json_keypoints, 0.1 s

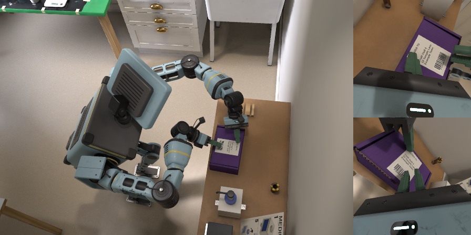R 583 4 121, 82 2 -57, 51 -49 71, 14. L 674 49 96, 18 -66 -73, -97 -24 -3, 0. Base. Camera 703 -642 1615, -20 45 -87, 97 19 -13
{"right": {"points": [484.2, 0.9, 189.5, 574.2, 12.0, 109.1, 591.5, -4.7, 133.4]}, "left": {"points": [651.8, 127.7, 184.3, 663.8, 46.6, 96.0, 683.2, 51.4, 96.5]}, "base": [0.0, 0.0, 0.000]}

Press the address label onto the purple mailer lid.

{"right": {"points": [512.3, -12.7, 194.3, 596.0, 11.7, 110.2, 613.2, -12.3, 127.2]}, "left": {"points": [652.5, 126.1, 180.4, 663.9, 45.1, 92.0, 683.3, 49.9, 92.4]}}
